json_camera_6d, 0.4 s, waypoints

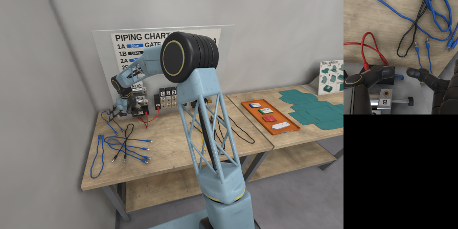R -279 0 955, -11 60 79, -95 17 -26, 25, tips 0 -26 158, 30 125 157, 0 23 160, -30 122 160. Base. Head -16 40. Camera 749, 0 -77 -64
{"arm": {"position": [-0.279, 0.000, 0.955], "rotation": [0.288, 0.783, -0.552, -0.951, 0.167, -0.259], "gripper": 0.025, "thumb": [0.000, -0.026, 0.158], "index": [0.030, 0.125, 0.157], "middle": [0.000, 0.023, 0.160], "ring": [-0.030, 0.122, 0.160]}, "base": [0.000, 0.000, 0.000], "head": [-0.281, 0.698]}

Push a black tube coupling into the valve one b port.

{"arm": {"position": [-0.292, 0.019, 1.005], "rotation": [0.288, 0.788, -0.544, -0.949, 0.160, -0.270], "gripper": 0.026, "thumb": [0.000, -0.025, 0.158], "index": [0.030, 0.125, 0.157], "middle": [0.000, 0.023, 0.161], "ring": [-0.030, 0.126, 0.157]}, "base": [0.000, 0.000, 0.000], "head": [-0.281, 0.698]}
